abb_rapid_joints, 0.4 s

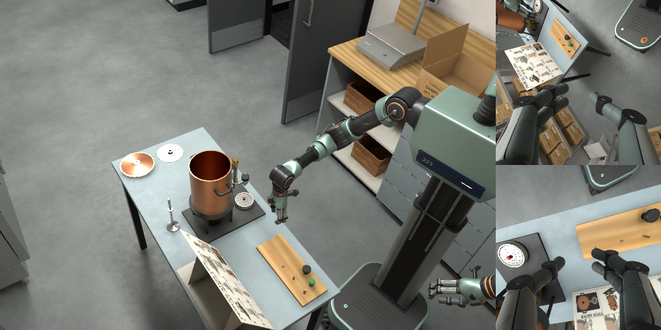R joints -1 36 90 36 -89 -68, 414 -447 960, 0 0 -100, 37 93 0, 39, tips 0 -29 146, 12 27 147, -12 28 147. L joints 5 36 131 69 -97 -23, 419 193 1208, 22 -53 -82, -42 70 -57, 28, tips 0 23 145, 12 -22 147, -12 -22 146. Torso joints 932. Base. Camera 1246 203 2363, -49 -48 -73, -73 68 3
T_ROB_R: MoveAbsJ [-0.7,36.4,90.0,36.2,-89.3,-68.5], vmax, fine, tool0;
T_ROB_R: g_MoveTo 39.0;
T_ROB_R: Set_thumb [0.0,-28.7,145.6];
T_ROB_R: Set_index [11.5,27.1,146.5];
T_ROB_R: Set_middle [-11.5,27.7,147.0];
T_ROB_L: MoveAbsJ [5.5,36.5,131.2,68.8,-97.4,-23.0], vmax, fine, tool0;
T_ROB_L: g_MoveTo 28.4;
T_ROB_L: Set_thumb [0.0,23.4,145.2];
T_ROB_L: Set_index [11.5,-22.4,147.1];
T_ROB_L: Set_middle [-11.5,-22.0,146.1];
Set_torso [932.1];
Set_base [0.0,0.0,0.0];

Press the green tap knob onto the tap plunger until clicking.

T_ROB_R: MoveAbsJ [2.9,17.1,89.2,16.9,-92.2,-80.9], vmax, fine, tool0;
T_ROB_R: g_MoveTo 38.8;
T_ROB_R: Set_thumb [0.0,-28.9,145.7];
T_ROB_R: Set_index [11.5,27.1,147.0];
T_ROB_R: Set_middle [-11.5,27.8,147.1];
T_ROB_L: MoveAbsJ [5.4,36.6,131.2,68.9,-97.3,-23.0], vmax, fine, tool0;
T_ROB_L: g_MoveTo 28.8;
T_ROB_L: Set_thumb [0.0,23.7,145.3];
T_ROB_L: Set_index [11.5,-22.3,147.1];
T_ROB_L: Set_middle [-11.5,-22.1,146.1];
Set_base [-0.2,0.0,0.0];
